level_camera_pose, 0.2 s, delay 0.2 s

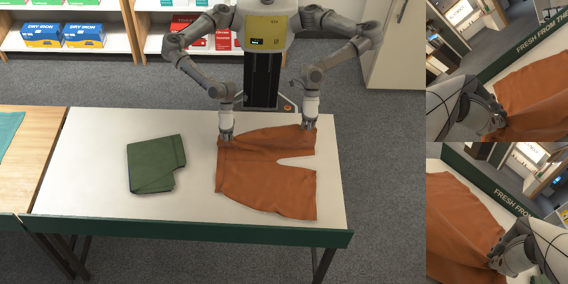R 8 1569 1227, 0 100 0, -8 0 -100, 0, tips 17 44 135, 27 54 136, 6 54 135, -11 51 132. L 340 1472 1201, 0 100 0, 7 0 100, 0, tips 17 -42 135, 26 -55 136, 4 -52 134, -11 -51 131. Base. Camera 1693, -3 79 61, 100 4 0
R502892557500600500492500400000t500500500i500500500m500500500r500500500 L585868550500600500507500600000t500500500i500500500m500500500r500500500 B500500500

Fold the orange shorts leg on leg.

Rt506545473i490474485m500487492 Lt506453472i491527486m502511493r500500501 B579500499
